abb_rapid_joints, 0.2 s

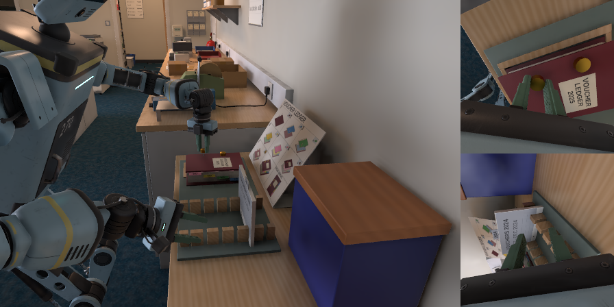R joints 33 79 -46 130 -11 -29 -24, 455 -299 115, 81 32 -49, -36 -38 -85, 40. L joints 89 46 -74 102 -109 90 111, 497 245 92, 0 0 -100, 84 -53 0, 23. Torso joints 409. Base. Camera 445 -911 591, 13 90 -41, 99 -14 1
T_ROB_R: MoveAbsJ [33.3,78.9,-45.9,130.4,-11.3,-29.0,-23.8], vmax, fine, tool0;
T_ROB_R: g_MoveTo 39.6;
T_ROB_L: MoveAbsJ [89.0,46.3,-74.0,102.0,-109.4,89.5,110.8], vmax, fine, tool0;
T_ROB_L: g_MoveTo 23.2;
Set_torso [408.9];
Set_base [0.0,0.0,0.0];

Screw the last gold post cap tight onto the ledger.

T_ROB_L: MoveAbsJ [88.6,46.2,-74.2,101.6,-109.8,89.0,110.6], vmax, fine, tool0;
T_ROB_L: g_MoveTo 0.0;
